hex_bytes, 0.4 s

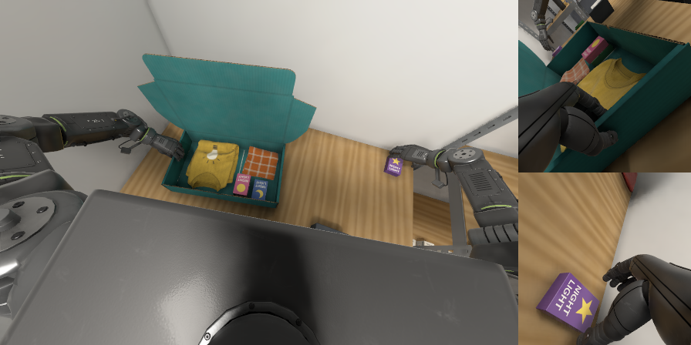R 581 622 328, 33 90 27, -78 10 61, 73, tips 13 -4 105, 18 82 106, 3 83 105, -10 83 102, -23 80 90. L -341 625 342, 4 100 -1, -98 4 22, 5, tips 13 -31 104, 18 -49 105, 3 -49 104, -11 -48 102, -23 -47 91. Base. Camera 1490, 0 91 41, 100 0 0

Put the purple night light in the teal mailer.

7FC7F8815800800800188800800800800800800800800800800800800800800800800800800800800800FFF800800800800800800800800800800800800800800800800800800
